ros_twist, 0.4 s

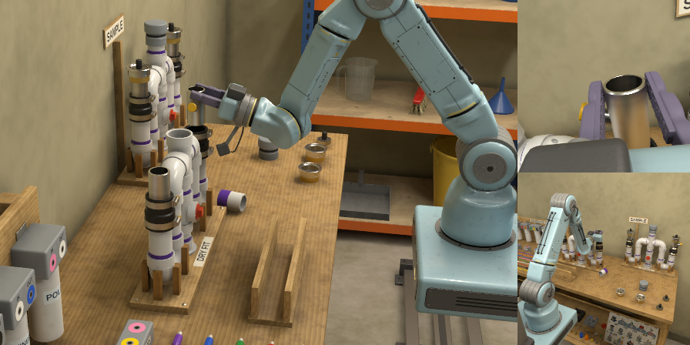R 654 19 299, 97 0 26, 0 -100 0, 37. Base. Camera 317 1651 903, 11 -90 -42, -99 -14 3

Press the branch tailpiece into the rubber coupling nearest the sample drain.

twist: {linear: {x: 0.000, y: -0.001, z: -0.033}, angular: {x: 0.00, y: 0.00, z: 0.02}}
gripper: {position: 0.022}
cmd_vel: {linear: {x: 0.000, y: 0.000}, angular: {z: 0.000}}
